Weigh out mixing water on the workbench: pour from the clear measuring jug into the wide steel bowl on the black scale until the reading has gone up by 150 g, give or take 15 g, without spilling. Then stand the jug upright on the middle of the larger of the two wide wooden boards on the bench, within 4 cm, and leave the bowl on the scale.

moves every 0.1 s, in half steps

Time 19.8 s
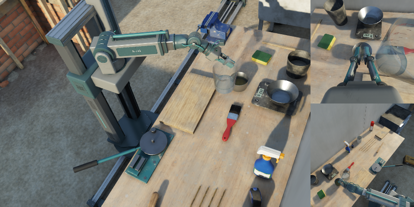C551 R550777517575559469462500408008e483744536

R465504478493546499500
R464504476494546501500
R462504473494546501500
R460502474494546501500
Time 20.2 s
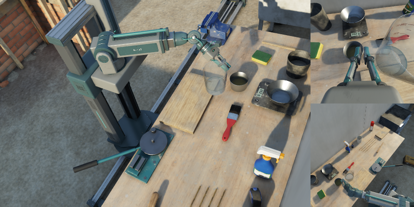C551 R543778513563558448437498422008e483745543

R458504470494546501500
R458504469497546502500
R456504465497544502500
R453504464497544502500
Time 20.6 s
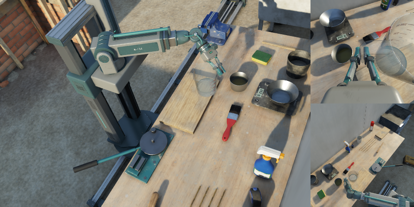C551 R536779507545557431418497443008e485746546

R452504463497546502500
R452506463499546503500
R451506461499546503500
R450506459499546503500
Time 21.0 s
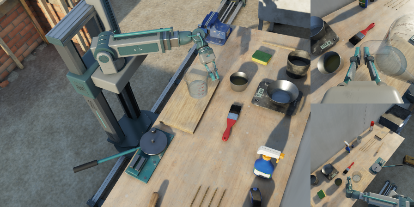C551 R527780500524557421405497469008e488748546

R450506459499546503500
R451508461499544503500
R454518466499540503500
R460528469499536503500
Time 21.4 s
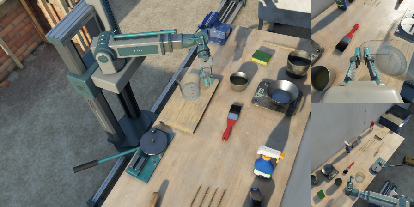C551 R518783493502557418400497495008e492749542

R469538476499528503500
R480544484501518502500
R489542492501510502500
R494536497
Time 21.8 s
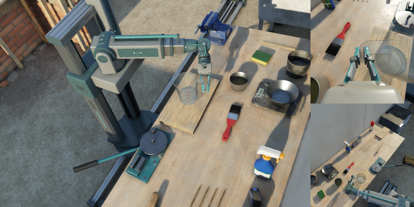C551 R515791490493557418400497506008e494755539

R498522501
R500510500
hold
R500500500500500504500
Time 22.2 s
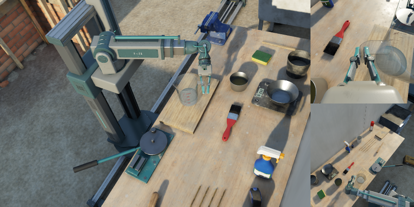C551 R515793490493557418400497507008e494758539

hold
R499498503500500504500
hold
R500498500502500503500
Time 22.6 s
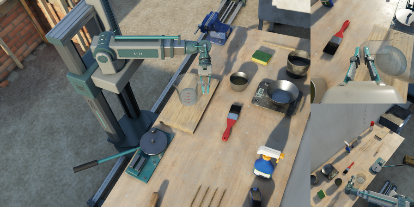C551 R515793490492557418400496507008e494758539

R500500500
R500504500
R500506500
R500506500
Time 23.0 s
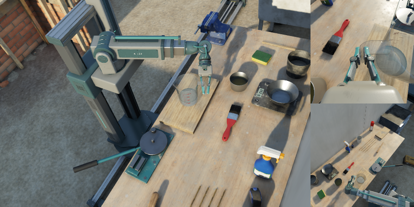C551 R515794490492557418400496507008e494758539

R500506500
R498506501
R498506501
R500498500
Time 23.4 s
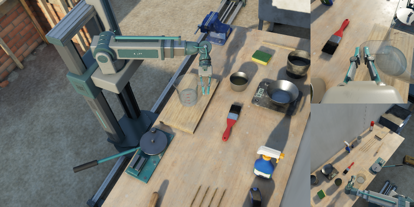C551 R515795490492557418400495506008e495759539

hold
hold
hold
hold
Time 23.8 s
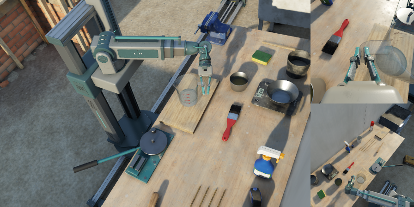C551 R515795490492557418400495507008e495759539

hold
R498500501500500500525
hold
hold
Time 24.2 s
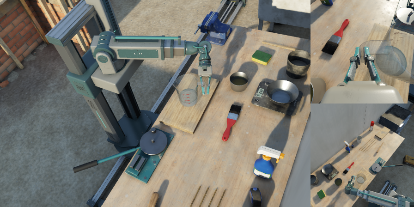C551 R515794490492557418400496507011e494759539

hold
hold
hold
hold
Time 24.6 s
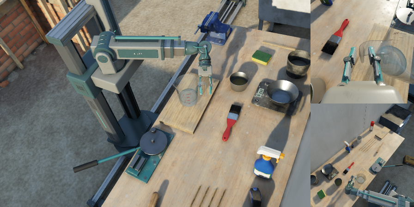C551 R515795490492557418400496507033e494759539

hold
R502498503
R501492511
R504484523
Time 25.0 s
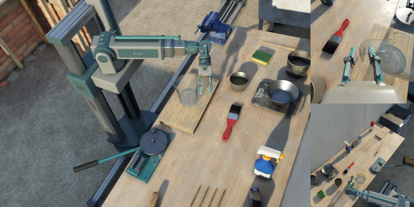C551 R515794491492557418400496507033e495759539

R503472539
R505462554
R506452570
R508446576
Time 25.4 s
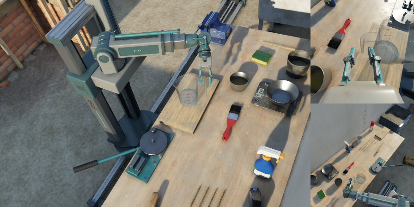C551 R516787501492557418400496507033e495753546

R507446578
R507450571
R505462554
R503476535
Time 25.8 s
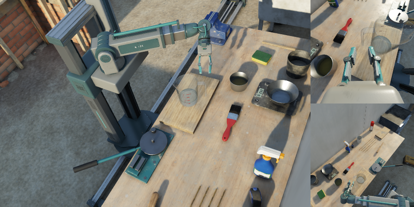C551 R517778513492557418400496507033e496746557

R502488517
R501496506
hold
hold
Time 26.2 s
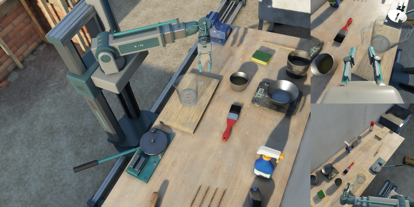C551 R517777515492557418400495507033e497745559

R499492503500500500540
R501482506500500500540
R502466515500500500540
R502454520500500500540
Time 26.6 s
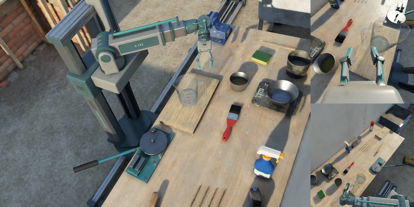C551 R517773516492557419400495507054e497743560

R504448523500500500540
R503446521500500500536
R502456520
R501468513
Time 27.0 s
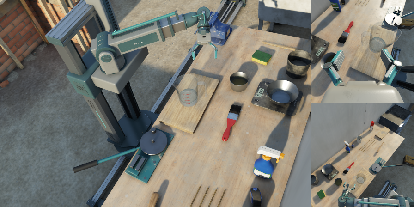C551 R518765520492558419400495506096e497735563

R501482506
R501492502
hold
hold
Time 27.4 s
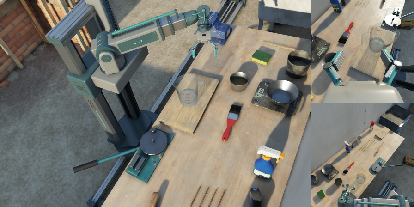C551 R518763521492558419400496507096e498733564

hold
hold
hold
hold
